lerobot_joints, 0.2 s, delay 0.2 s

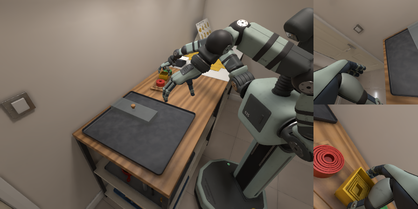R joints 157 48 -39 76 -4 -22 -31, 433 -671 923, 1 2 -100, 87 -49 0, 64, tips 13 1 105, 20 78 105, 6 78 105, -8 36 47. L joints 156 -1 55 62 73 -42 -30, 520 40 1224, 0 0 -100, -100 0 0, 81, tips 13 10 103, 18 -89 104, 3 -89 105, -11 -90 102. Torso joints 652. Base. Camera 662 479 1547, -11 -77 -63, -99 15 0
{"right_j1.pos": 157.0, "right_j2.pos": 48.2, "right_j3.pos": -39.4, "right_j4.pos": 75.7, "right_j5.pos": -3.7, "right_j6.pos": -22.3, "right_j7.pos": -30.5, "right_grip.pos": 80, "right_thumb_x.pos": 13.3, "right_thumb_y.pos": 0.8, "right_thumb_z.pos": 104.6, "right_index_x.pos": 20.0, "right_index_y.pos": 77.9, "right_index_z.pos": 105.4, "right_middle_x.pos": 5.6, "right_middle_y.pos": 77.8, "right_middle_z.pos": 104.8, "right_ring_x.pos": -8.2, "right_ring_y.pos": 36.5, "right_ring_z.pos": 46.6, "left_j1.pos": 155.8, "left_j2.pos": -1.3, "left_j3.pos": 54.8, "left_j4.pos": 61.5, "left_j5.pos": 72.6, "left_j6.pos": -41.9, "left_j7.pos": -29.7, "left_grip.pos": 100, "left_thumb_x.pos": 12.6, "left_thumb_y.pos": 10.3, "left_thumb_z.pos": 103.3, "left_index_x.pos": 17.7, "left_index_y.pos": -89.0, "left_index_z.pos": 104.3, "left_middle_x.pos": 3.3, "left_middle_y.pos": -89.5, "left_middle_z.pos": 105.3, "left_ring_x.pos": -10.6, "left_ring_y.pos": -90.1, "left_ring_z.pos": 102.1, "t1.pos": 651.5, "forward.pos": 0.0, "left.pos": 0.0, "turn_left.pos": 0.0}

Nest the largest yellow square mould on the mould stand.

{"right_j1.pos": 156.0, "right_j2.pos": 49.0, "right_j3.pos": -38.9, "right_j4.pos": 76.0, "right_j5.pos": -4.0, "right_j6.pos": -21.0, "right_j7.pos": -30.7, "right_grip.pos": 62, "right_thumb_x.pos": 14.3, "right_thumb_y.pos": 13.5, "right_thumb_z.pos": 104.6, "right_index_x.pos": 19.1, "right_index_y.pos": 72.8, "right_index_z.pos": 106.4, "right_middle_x.pos": 5.5, "right_middle_y.pos": 71.0, "right_middle_z.pos": 105.1, "right_ring_x.pos": -8.2, "right_ring_y.pos": 36.1, "right_ring_z.pos": 46.6, "left_j1.pos": 155.8, "left_j2.pos": -1.3, "left_j3.pos": 54.8, "left_j4.pos": 61.5, "left_j5.pos": 72.6, "left_j6.pos": -41.9, "left_j7.pos": -29.7, "left_grip.pos": 100, "left_thumb_x.pos": 12.6, "left_thumb_y.pos": 10.3, "left_thumb_z.pos": 103.3, "left_index_x.pos": 17.7, "left_index_y.pos": -89.0, "left_index_z.pos": 104.3, "left_middle_x.pos": 3.3, "left_middle_y.pos": -89.5, "left_middle_z.pos": 105.3, "left_ring_x.pos": -10.6, "left_ring_y.pos": -90.1, "left_ring_z.pos": 102.1, "t1.pos": 651.5, "forward.pos": 0.0, "left.pos": 0.0, "turn_left.pos": 0.0}
